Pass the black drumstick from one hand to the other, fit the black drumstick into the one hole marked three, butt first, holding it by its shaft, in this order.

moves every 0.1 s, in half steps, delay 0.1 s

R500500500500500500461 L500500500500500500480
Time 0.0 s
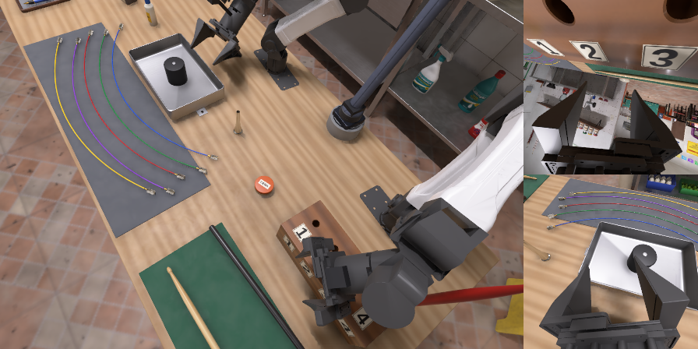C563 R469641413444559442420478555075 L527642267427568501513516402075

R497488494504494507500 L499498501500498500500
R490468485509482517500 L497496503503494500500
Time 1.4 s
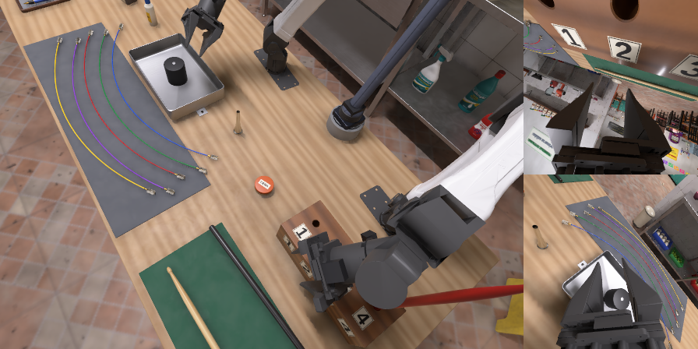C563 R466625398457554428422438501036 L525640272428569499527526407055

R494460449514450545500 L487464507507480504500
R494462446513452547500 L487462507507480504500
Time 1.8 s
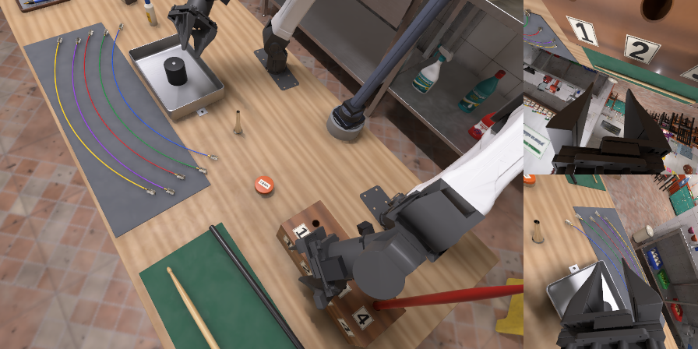C563 R465621390464553423435427481036 L524639274428569497533530411055

R491472443513454547500 L493464510509482506500
R488476444515454548500 L493466510509482506500
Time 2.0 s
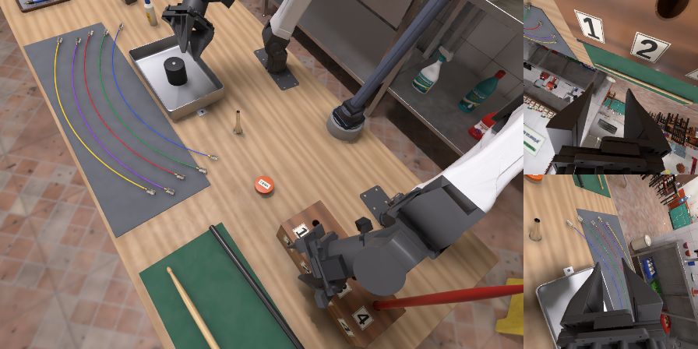C563 R465620386468552421443423472036 L524637275428569496536533413055

R485480444515456548500 L493466510509482503500
R485484444515456548500 L492468511509482503500
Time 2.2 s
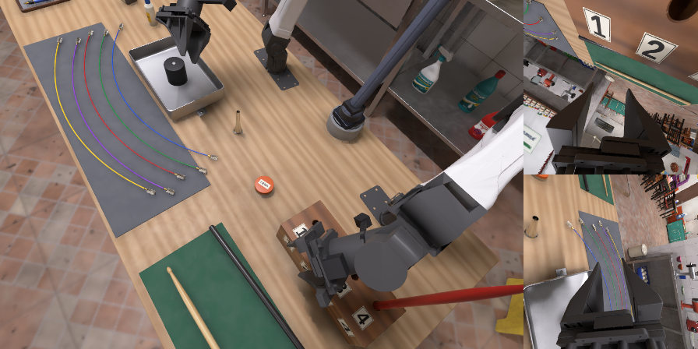C563 R465618382473551419454419464036 L523637275427568495539535415055

R483490444515458548500 L492466511509480503500
R484494445515458548500 L494466511510480504500
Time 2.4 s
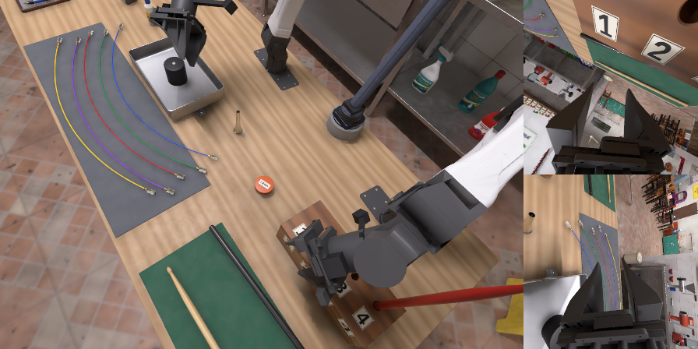C563 R465617378477551417466416458036 L523636276428569494541537417055

R485498444514458545500 L494466511510480504500
R488502444514458545500 L496466510510480504500
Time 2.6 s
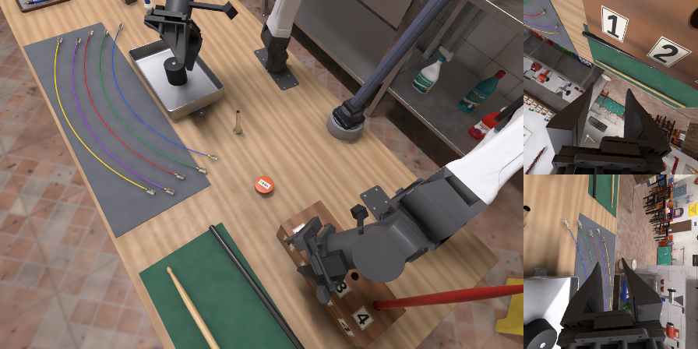C563 R465617373481551416478415453036 L522635277428569493544539419055

R490506442514458545500 L493466510510480504500
R495512442514458542500 L493466510510482504500
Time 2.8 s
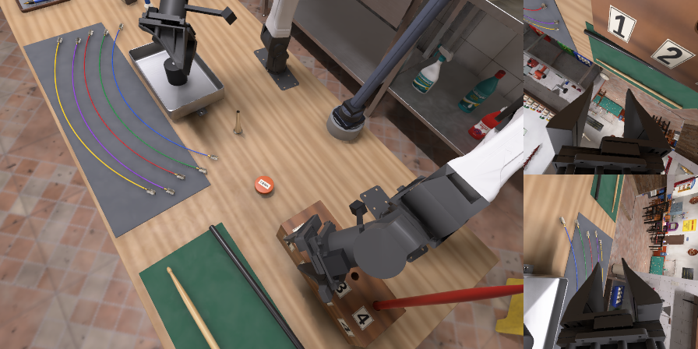C563 R465616369485551415491414450036 L522634278428569493547541422055

R498516442516458541500 L494466509510480504500
R501520442516460538500 L494466509509480506500
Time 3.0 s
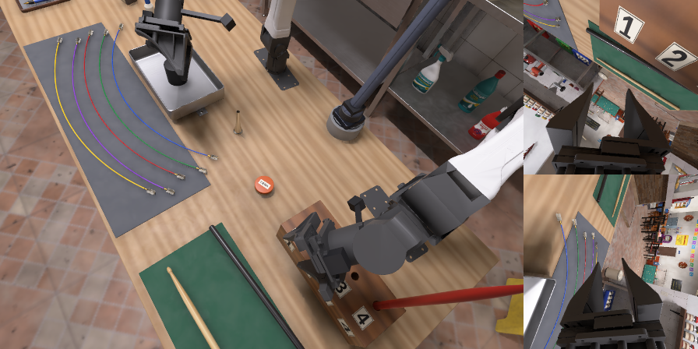C563 R465616364489551415505415448036 L522633279428569492549543424055

R502522441516458538500 L496466510509480506500
R504526442514458539500 L496466510509482506500
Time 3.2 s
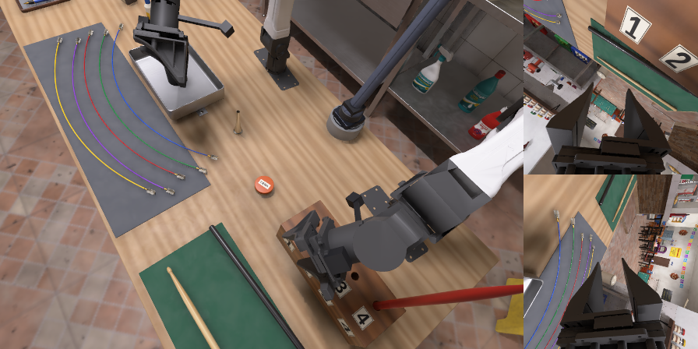C563 R465617360493552415517417447036 L521633279428569491552545427055

R502528441514458539500 L494468509510482504500
R505530441513458541500 L494468509510482504500
